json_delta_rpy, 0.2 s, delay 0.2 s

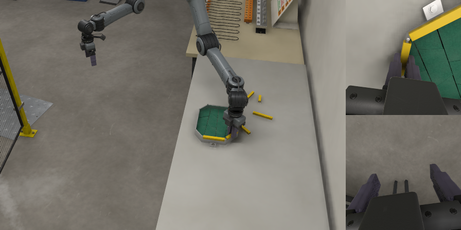R 491 -101 59, 0 0 -100, 0 -100 0, 94. L 98 791 47, 0 0 -100, 23 -97 0, 12. Base. Camera 950 1812 1301, -35 -67 -66, -89 46 1

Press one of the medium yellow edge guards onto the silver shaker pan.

{"left": {"position": {"x": 0.3, "y": 0.3, "z": -0.6}, "grip": 0.00}, "base": {"forward": 0.1, "left": -0.4, "turn_left": 0.0}}
